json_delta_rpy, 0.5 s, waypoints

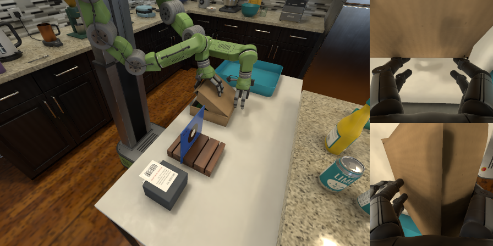R 491 50 921, 31 2 -95, -95 -3 -31, 109, tips 18 -63 147, 18 62 146, -18 64 146, -18 -63 147. L 653 134 876, 13 2 -99, -5 100 1, 86, tips 18 52 147, 18 -51 147, -18 -52 147, -18 52 147. Base. Camera 764 -697 1443, -35 63 -69, 86 51 2

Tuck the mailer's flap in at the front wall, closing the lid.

{"right": {"position": {"x": 17.2, "y": -0.5, "z": -2.2}, "rotation": {"roll": -0.4, "pitch": 3.9, "yaw": -0.3}, "grip": 0.79, "thumb": {"thumb_x": 0.0, "thumb_y": 4.6, "thumb_z": 1.1}, "index": {"index_x": 0.0, "index_y": -3.8, "index_z": 1.3}, "middle": {"middle_x": 0.0, "middle_y": -4.8, "middle_z": 1.2}, "ring": {"ring_x": 0.0, "ring_y": 5.5, "ring_z": 1.5}}, "left": {"position": {"x": -3.5, "y": -1.3, "z": -1.3}, "rotation": {"roll": -0.3, "pitch": 0.2, "yaw": -0.8}, "grip": 0.71, "thumb": {"thumb_x": 0.1, "thumb_y": 0.0, "thumb_z": 0.0}, "index": {"index_x": 0.0, "index_y": -4.1, "index_z": -1.1}, "middle": {"middle_x": 0.0, "middle_y": -0.9, "middle_z": -0.3}, "ring": {"ring_x": 0.0, "ring_y": 0.8, "ring_z": -0.1}}, "base": {"forward": 0.1, "left": 0.1, "turn_left": 0.0}}
